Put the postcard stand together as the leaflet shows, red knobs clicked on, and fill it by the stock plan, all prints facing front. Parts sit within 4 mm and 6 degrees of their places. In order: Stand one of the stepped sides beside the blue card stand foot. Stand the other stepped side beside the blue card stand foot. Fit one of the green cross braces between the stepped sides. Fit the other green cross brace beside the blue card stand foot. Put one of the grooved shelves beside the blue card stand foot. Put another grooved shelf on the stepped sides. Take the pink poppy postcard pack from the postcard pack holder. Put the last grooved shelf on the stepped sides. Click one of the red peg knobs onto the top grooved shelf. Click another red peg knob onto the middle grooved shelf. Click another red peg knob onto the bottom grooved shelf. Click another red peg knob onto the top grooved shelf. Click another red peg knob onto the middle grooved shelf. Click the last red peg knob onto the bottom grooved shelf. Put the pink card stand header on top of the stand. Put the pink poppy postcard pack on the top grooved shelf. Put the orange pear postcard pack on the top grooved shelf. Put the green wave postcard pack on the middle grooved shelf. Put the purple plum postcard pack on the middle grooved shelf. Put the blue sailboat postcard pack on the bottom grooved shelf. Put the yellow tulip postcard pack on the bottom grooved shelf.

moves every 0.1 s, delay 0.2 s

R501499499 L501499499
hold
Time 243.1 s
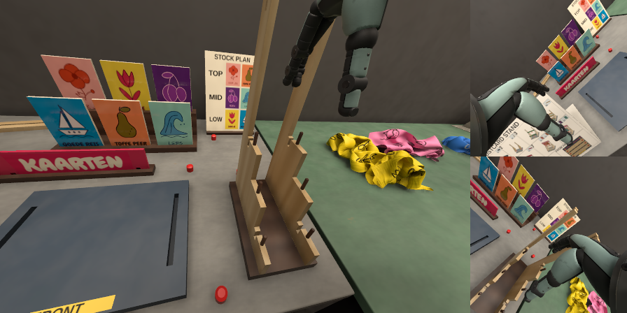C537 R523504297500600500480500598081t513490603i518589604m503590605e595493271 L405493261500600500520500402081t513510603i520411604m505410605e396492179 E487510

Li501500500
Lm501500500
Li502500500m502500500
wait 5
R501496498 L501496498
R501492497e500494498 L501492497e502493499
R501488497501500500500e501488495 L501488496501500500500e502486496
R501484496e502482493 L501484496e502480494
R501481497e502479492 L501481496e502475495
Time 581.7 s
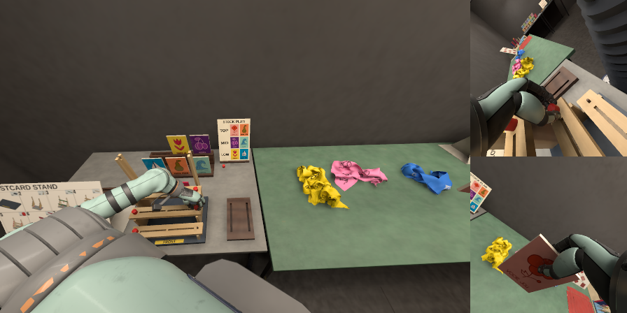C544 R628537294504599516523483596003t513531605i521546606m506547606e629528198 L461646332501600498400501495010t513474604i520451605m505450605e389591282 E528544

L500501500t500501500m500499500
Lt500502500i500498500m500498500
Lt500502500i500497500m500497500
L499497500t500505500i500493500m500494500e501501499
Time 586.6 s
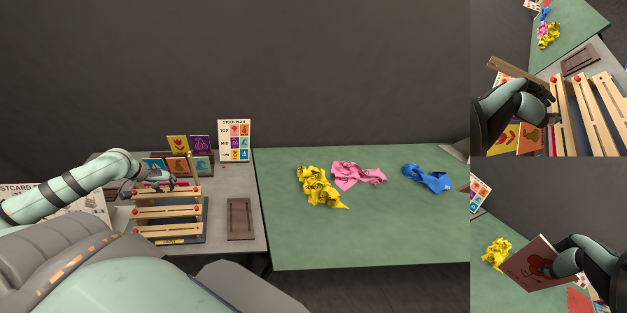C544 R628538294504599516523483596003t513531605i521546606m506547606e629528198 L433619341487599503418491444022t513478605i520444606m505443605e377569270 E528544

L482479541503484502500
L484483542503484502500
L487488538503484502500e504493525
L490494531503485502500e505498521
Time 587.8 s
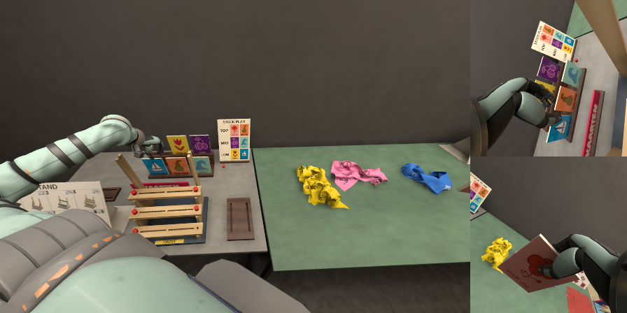C544 R628537294504599516523483596003t513531605i521546606m506547606e629528198 L420608370480598503453493412022t513478605i520444606m505443605e379562286 E528544

B498498480
B496497465
B495496452
B494495443
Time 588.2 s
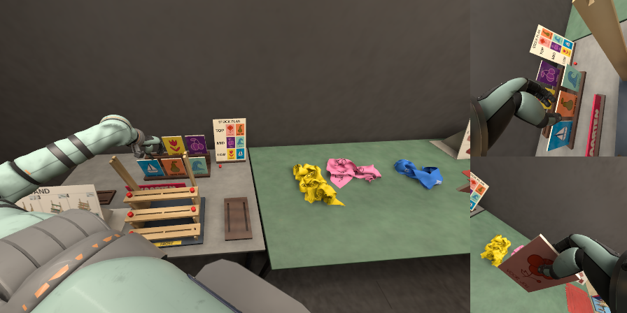C544 R628538294504599516523483596003t513531605i521546606m506547606e629528197 L420608370480598503453493412022t513478605i520444606m505443605e379562286 E528544

B493494435
B492493431
B492493429
B493494431
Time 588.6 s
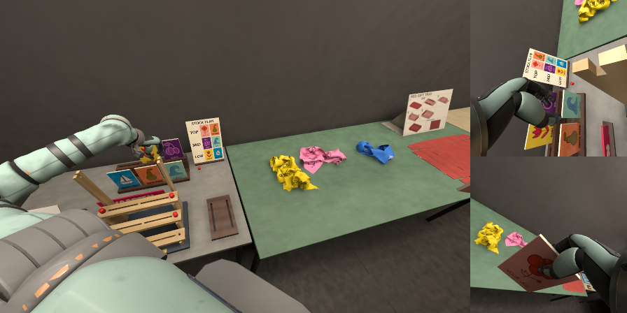C544 R628538294504599516523483596003t513531605i521546606m506547606e629528197 L420608370480598503453493412022t513478605i520444606m505443605e379562286 E528544

B494495437
B494495445
B495496456
B497497470
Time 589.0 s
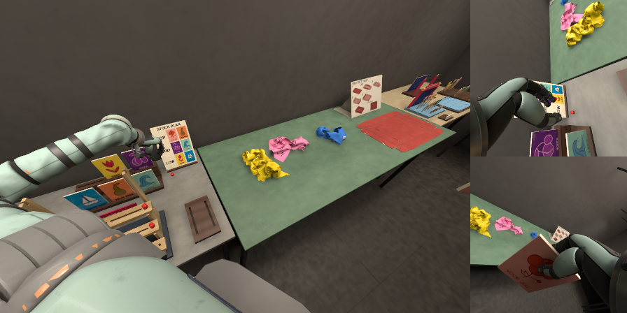C544 R628538294504599516523483596003t513531605i521546606m506547606e629528198 L420608370480598503453493412022t513478605i520444606m505443605e378562287 E528544

B498499484
hold
hold
hold
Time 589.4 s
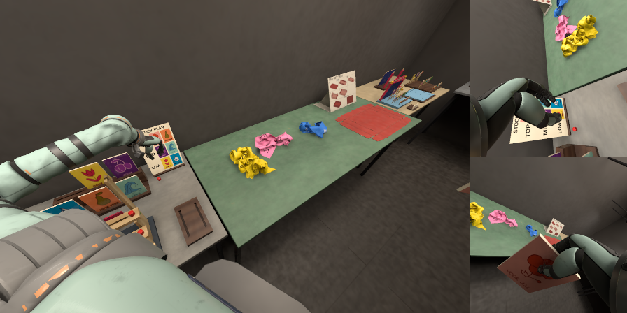C544 R628538294504599517523483596003t513531605i521546606m506547606e629528198 L420608370480598503453493412022t513478605i520444606m505443605e378562287 E528544

hold
hold
hold
Le501504500
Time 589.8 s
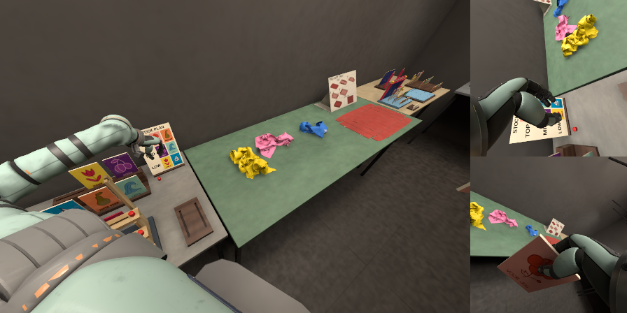C544 R628537294504599516523483596003t513531605i521546606m506547606e629528197 L420608370480598503453493412022t513478605i520444606m505443605e379562286 E528544

Le505526498
Le513550497
Le522559500
L500498500e529558504
